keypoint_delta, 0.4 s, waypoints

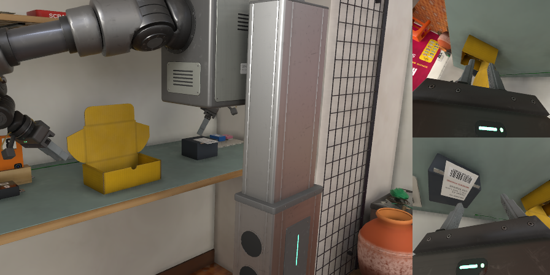R -14 282 1473, -44 90 5, -9 1 -100, 84. L -424 283 1031, 51 70 51, -80 16 58, 30. Base. Camera 415, 0 21 98, 100 -2 0

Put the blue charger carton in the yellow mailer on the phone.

R572512605551499531471499556 L500500500 B500500500
